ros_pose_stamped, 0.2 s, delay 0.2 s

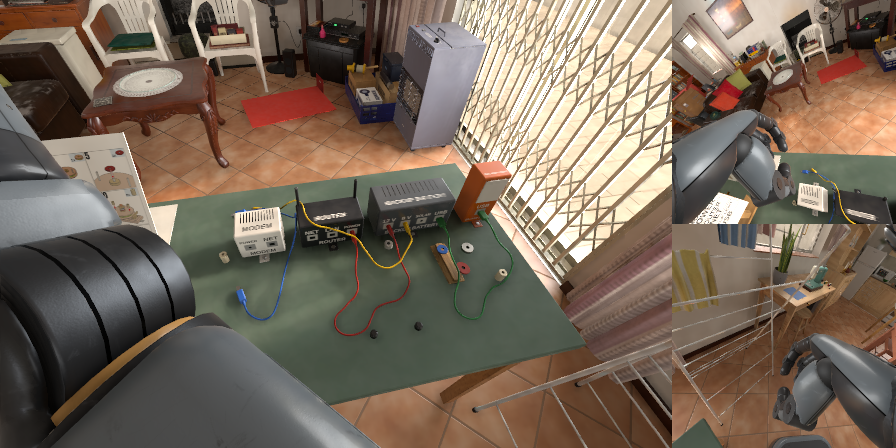R 416 -268 284, 28 -2 -96, -40 -91 -9, 7, tips 17 30 107, 25 63 109, 6 44 75, -13 40 67. L 458 403 500, 9 -5 -99, -18 -98 3, 7, tips 17 -30 107, 25 -62 109, 6 -44 75, -13 -40 67. Base. Head 35 50. Camera 114 44 616, 53 37 -77, 57 -82 0
right_pose: {position: {x: 0.4158, y: -0.2677, z: 0.2838}, orientation: {x: -0.968, y: 0.208, z: -0.138, w: 0.019}}
right_gripper: {position: 0.0072}
right_thumb: {thumb_x: 0.0170, thumb_y: 0.0297, thumb_z: 0.1072}
right_index: {index_x: 0.0254, index_y: 0.0629, index_z: 0.1093}
right_middle: {middle_x: 0.0056, middle_y: 0.0439, middle_z: 0.0749}
right_ring: {ring_x: -0.0131, ring_y: 0.0399, ring_z: 0.0665}
left_pose: {position: {x: 0.4584, y: 0.4031, z: 0.5003}, orientation: {x: 0.995, y: -0.087, z: 0.047, w: 0.020}}
left_gripper: {position: 0.0068}
left_thumb: {thumb_x: 0.0170, thumb_y: -0.0297, thumb_z: 0.1072}
left_index: {index_x: 0.0253, index_y: -0.0623, index_z: 0.1090}
left_middle: {middle_x: 0.0056, middle_y: -0.0436, middle_z: 0.0749}
left_ring: {ring_x: -0.0131, ring_y: -0.0401, ring_z: 0.0665}
base: {forward: 0.0000, left: 0.0000, turn_left: 0.000}
head: {pan: 0.611, tilt: 0.874}

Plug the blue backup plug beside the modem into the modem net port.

right_pose: {position: {x: 0.4153, y: -0.2668, z: 0.2840}, orientation: {x: -0.968, y: 0.208, z: -0.139, w: 0.018}}
right_gripper: {position: 0.0076}
right_thumb: {thumb_x: 0.0171, thumb_y: 0.0292, thumb_z: 0.1075}
right_index: {index_x: 0.0252, index_y: 0.0627, index_z: 0.1089}
right_middle: {middle_x: 0.0056, middle_y: 0.0440, middle_z: 0.0748}
right_ring: {ring_x: -0.0133, ring_y: 0.0401, ring_z: 0.0663}
left_pose: {position: {x: 0.4579, y: 0.4042, z: 0.5001}, orientation: {x: 0.995, y: -0.087, z: 0.048, w: 0.020}}
left_gripper: {position: 0.0072}
left_thumb: {thumb_x: 0.0178, thumb_y: -0.0290, thumb_z: 0.1076}
left_index: {index_x: 0.0254, index_y: -0.0622, index_z: 0.1090}
left_middle: {middle_x: 0.0056, middle_y: -0.0438, middle_z: 0.0754}
left_ring: {ring_x: -0.0133, ring_y: -0.0404, ring_z: 0.0661}
base: {forward: 0.0000, left: 0.0000, turn_left: 0.199}
